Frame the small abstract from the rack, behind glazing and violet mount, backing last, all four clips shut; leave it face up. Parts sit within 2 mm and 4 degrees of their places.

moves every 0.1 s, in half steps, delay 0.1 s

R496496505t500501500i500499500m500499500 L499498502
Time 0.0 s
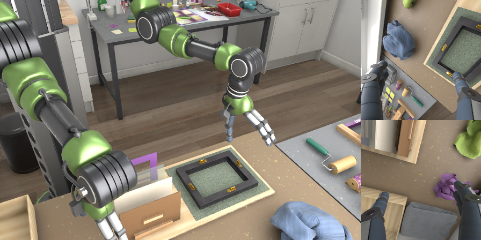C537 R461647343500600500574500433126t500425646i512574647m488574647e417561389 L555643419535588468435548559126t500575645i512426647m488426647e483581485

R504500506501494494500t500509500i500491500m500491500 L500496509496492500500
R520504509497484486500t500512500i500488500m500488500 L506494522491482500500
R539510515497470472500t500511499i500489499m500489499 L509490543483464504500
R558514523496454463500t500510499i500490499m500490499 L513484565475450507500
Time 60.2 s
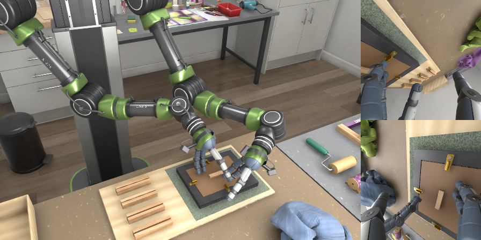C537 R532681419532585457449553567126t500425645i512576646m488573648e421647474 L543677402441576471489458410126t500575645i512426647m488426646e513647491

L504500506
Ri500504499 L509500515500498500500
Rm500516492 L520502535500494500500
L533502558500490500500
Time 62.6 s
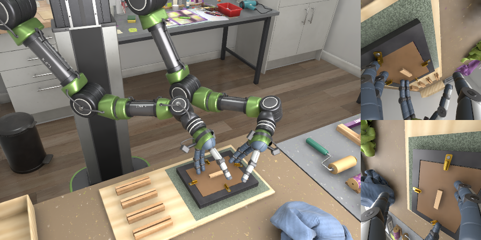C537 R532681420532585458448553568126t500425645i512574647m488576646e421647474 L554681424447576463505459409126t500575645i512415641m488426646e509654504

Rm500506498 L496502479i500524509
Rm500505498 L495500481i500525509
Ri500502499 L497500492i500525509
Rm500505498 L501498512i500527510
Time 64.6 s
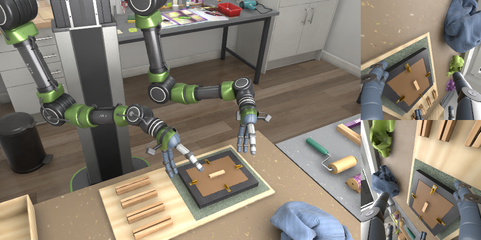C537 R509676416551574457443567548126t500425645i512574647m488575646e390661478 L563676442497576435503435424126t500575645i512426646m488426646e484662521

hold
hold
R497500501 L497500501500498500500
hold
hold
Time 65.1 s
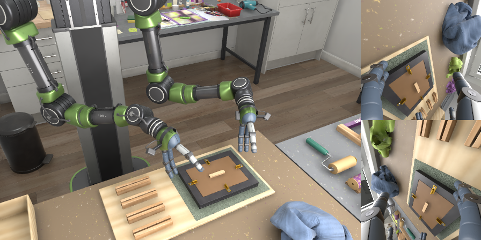C537 R509676416551574457443567548126t500425645i512574647m488575646e390661478 L564676444502575434503434425126t500575645i512426646m488426646e482663522

L497498501
hold
L497498501
R495498502
R495496502 L496496500
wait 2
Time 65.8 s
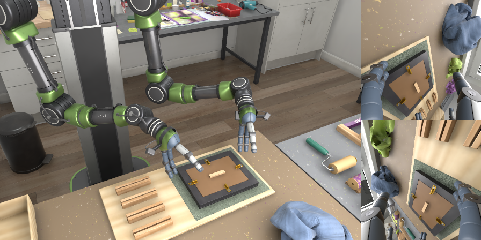C537 R508676417551574457443567548126t500425645i512574647m488575646e390661478 L564676444502575434503434425126t500575645i512426646m488426646e482663522

hold
R497522501 L496522500498502499500
R499540502 L495540498498504499500
R500546504 L492546499
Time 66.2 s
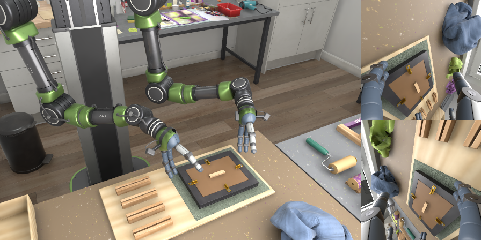C537 R508678417551574457443567548126t500425645i512574647m488575646e390661478 L564678443502574433503433426126t500575645i512426647m488426646e482663522

R505532504 L491532496
R512516507 L485516495
R519506511 L478506490
R520500513 L475500491
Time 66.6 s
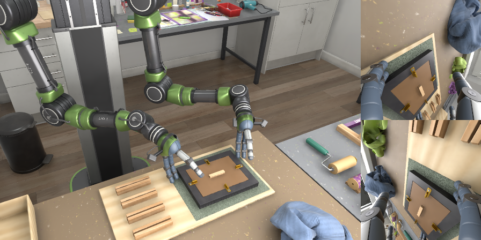C537 R510683417551574457443567548126t500425645i512574647m488575646e389661478 L562683443502574433502433426126t500575645i512426647m488426646e480663522

R517500512 L477498492
R511498509501500498500 L483498495
Rm500498501 Lm500503501
Rm500496502 Lm500506503
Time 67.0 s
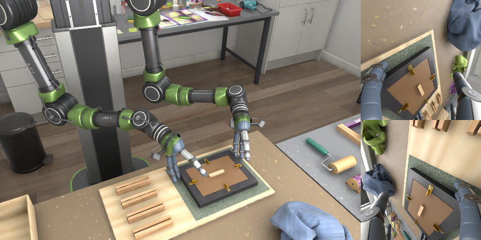C537 R512683418550575456442566547126t500425645i512574647m488577645e392660478 L560683441502575433500433425126t500575645i512426646m488421644e479663523

Rm500495502 Lm500508504
Lm500510504
R503496503m500494503 L492500499m500511504
R502484505m500493503 L491486500m500512505
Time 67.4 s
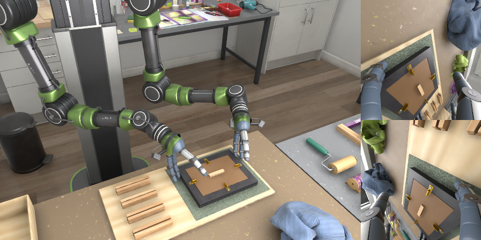C537 R512683419550575457441566547126t500425645i512574647m488577645e392660478 L560683441502575434499434425126t500575645i512426647m488420644e479663523

R500464509m500492503 L488466503m500513505
R496432518 L484434512m500514505
R490402528m500490504 L477406523m500515506
R485382539502502495500m500489505 L472386534m500516506
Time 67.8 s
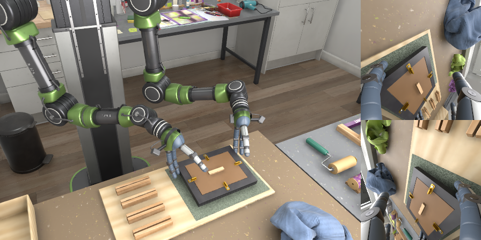C537 R512677420550575457441566547126t500425645i512574647m488579644e392661478 L559677443502575434499434425126t500575645i512426647m488421644e478663523

R483374545m500487505 L469378541498494505500m500516506
R480376550m500486505 L467378547m500516506
R479384552504502495500m500485505 L464388548m500516506
R481404548m500485505 L466408542m500517506
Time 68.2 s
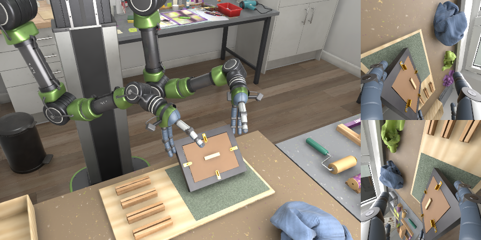C537 R508660425550575457441566546126t500425645i512574647m488578645e392661479 L556659449503575434500434425126t500575645i512426647m488423646e478663523

R485428539m500485505 L470432535498496505500
R491464526m500484506 L478466521m500517505
R498492514m500483506 L483494508m500517505
R504512502m500482506 L492514494m500517505
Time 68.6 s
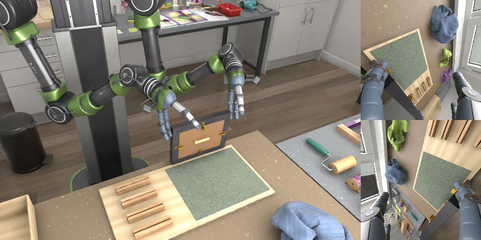C537 R505647432550575457440566546126t500425645i512574647m488578645e393660480 L552647456504575434500433425126t500575645i512426647m488424646e480663524

R510516491m500481506 L496520483m500517505
R520510474m500481506 L506514466
R530502456m500483505 L514504447m500516504
R542502433503504493500 L525504423
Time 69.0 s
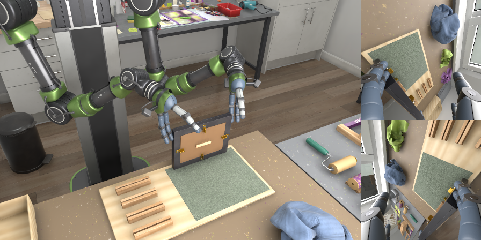C537 R506649429550575457440566546126t500425645i512574647m488573647e393660480 L554649453504575434499434425126t500575645i512426647m488427647e480663523

R551506418 L534506408m500514504
R555516408m500485505 L538516399m500513504
R556524407 L538526399
R552538411m500485505 L535542404
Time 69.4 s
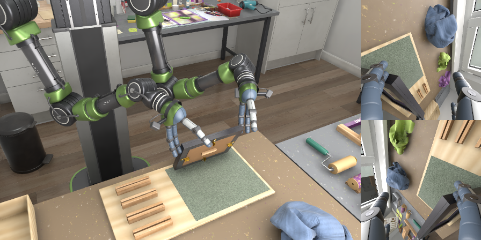C537 R512651416550576458439565546126t500425645i512574647m488574647e400658474 L560651440503575434499434425126t500575645i512426647m488426646e488662519

R547554418 L530558411
R542570429m500484505 L525572422
R537582440 L521584433
R531588455 L514590447
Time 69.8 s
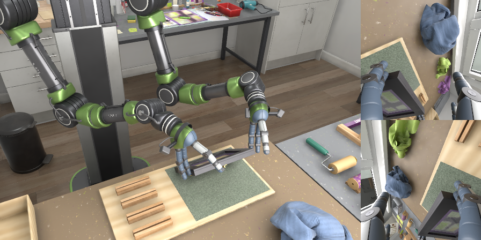C537 R521662399550576458440565546126t500425645i512574647m488574647e406654468 L569662424503575434499434425126t500575645i512426647m488426646e495660514

R523588468 L508590458
R517572481 L501578472
R512554492 L495562481m500516505
R509532500 L491540490
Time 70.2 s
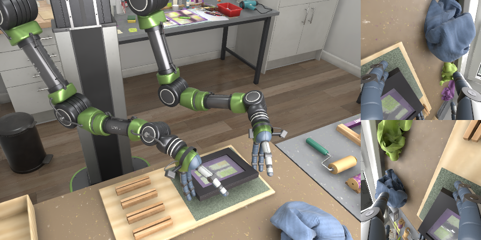C537 R524677393550575457440566546126t500425645i512574647m488574647e409653465 L572676417503575434499434425126t500575645i512426647m488426646e496659511

R505518504m500485504 L490524493
L489512495
R502500505
R494496499 L497502501
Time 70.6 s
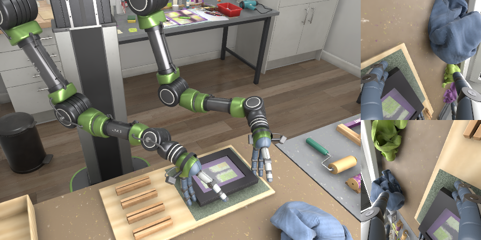C537 R524681393550575457440566545126t500425645i512574647m488572647e409652465 L572680417504575434499434425126t500575645i512426647m488425646e496659511

R484494493m500488503 L510502507
R471492487m500489503 L522498514
R461482485m500492502 L531486520
R454460491m500500501 L528460530m500502501
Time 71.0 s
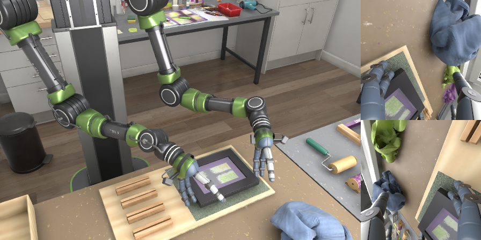C537 R522681391551575458442566547126t500425645i512574647m488562650e407653465 L575681418502574433501433426126t500575645i512426647m488438651e497659511

R451434503m500510498 L523432538m500490497
R449408521m500511497 L510408552m500487496
R444394539m500508497 L500394565m500489496
R440394557 L489394580
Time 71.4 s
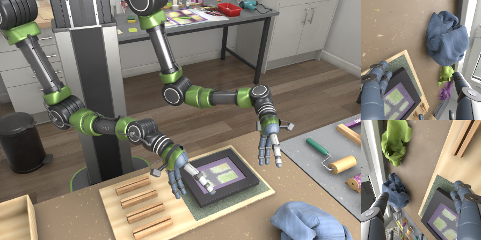C537 R514670392552574458443567548126t500425645i512574647m488571648e402656467 L578669425503574433502433426126t500575645i512426647m488430648e500658512

R437402569m500502499 L480400590
R440420572 L476420590
R446438568 L475438583
R456460555 L478460565
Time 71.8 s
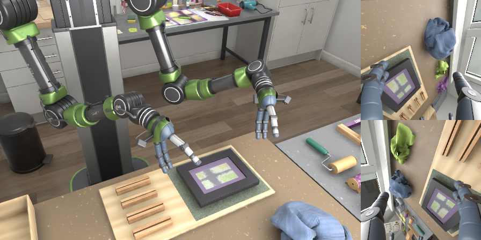C537 R503653403552574458443567548126t500425645i512574647m488573647e395659472 L576653440503574433503433426126t500575645i512426647m488426647e499659516

R469474541 L484474547
R481486522 L491486526
hold
hold
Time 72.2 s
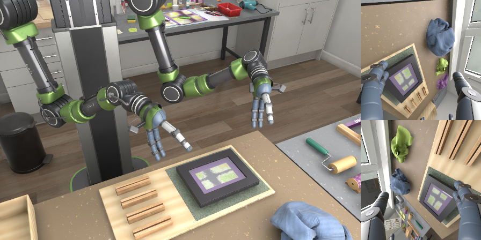C537 R498649410552574458443567548126t500425645i512574647m488573647e391660475 L573649447503574433503433426126t500575645i512426647m488426647e498660518

L497498501
hold
hold
hold
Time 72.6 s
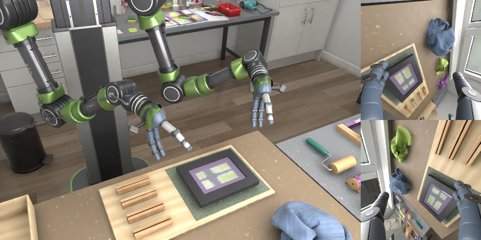C537 R498649410552575458443567548126t500425645i512574647m488573647e391660475 L573649448502574433503433426126t500575645i512426647m488426647e498660518

hold
hold
hold
hold
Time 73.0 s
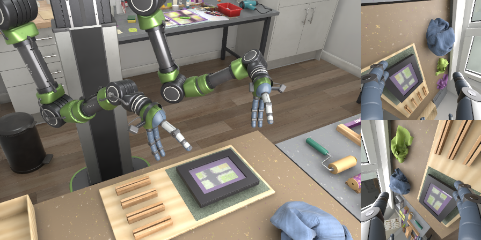C537 R498649410552574458443567548126t500425645i512574647m488573647e391660475 L573649448502574433503433426126t500575645i512426647m488426647e498660518

done
